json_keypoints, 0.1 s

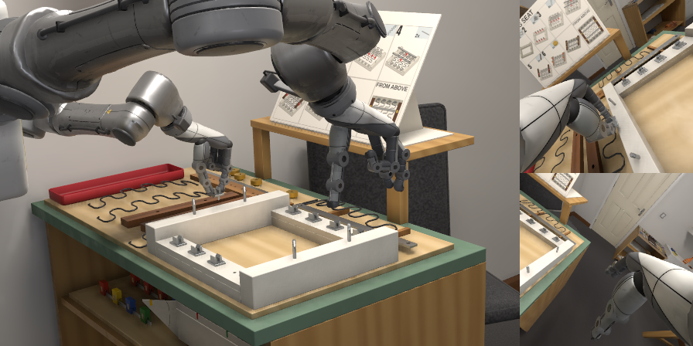R 505 -396 235, 0 0 -100, 100 -1 0, 104, tips 9 -10 133, 26 112 135, 7 113 135, -11 43 72. L 593 135 111, 4 0 -100, -100 0 -4, 3, tips 16 -36 134, 17 -62 136, 7 -49 67, -11 -46 60. Base. Camera -300 -1278 592, 56 79 -26, 81 -59 -5
{"right": {"points": [504.6, -395.7, 355.3, 442.7, -395.3, 235.4, 566.4, -396.2, 235.3], "thumb": [8.7, -10.1, 133.0], "index": [25.9, 112.2, 134.9], "middle": [6.5, 112.7, 135.3], "ring": [-11.0, 43.1, 71.6]}, "left": {"points": [588.3, 134.9, 230.6, 581.4, 134.9, 110.2, 604.8, 135.0, 111.2], "thumb": [16.1, -35.8, 134.4], "index": [17.3, -62.0, 135.8], "middle": [7.0, -48.8, 67.4], "ring": [-10.8, -46.2, 60.2]}, "base": [0.0, 0.0, 0.000]}

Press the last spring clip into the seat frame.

{"right": {"points": [504.6, -395.8, 355.5, 442.7, -395.3, 235.5, 566.4, -396.2, 235.5], "thumb": [8.8, -9.9, 133.1], "ring": [-10.8, 43.1, 72.3]}, "left": {"points": [563.8, 87.2, 237.1, 558.3, 87.2, 116.8, 578.2, 87.2, 117.6], "thumb": [17.2, -48.4, 130.4], "index": [19.1, -50.6, 131.9], "middle": [7.0, -48.8, 67.2], "ring": [-10.8, -45.4, 60.8]}, "base": [0.1, 0.1, 0.000]}
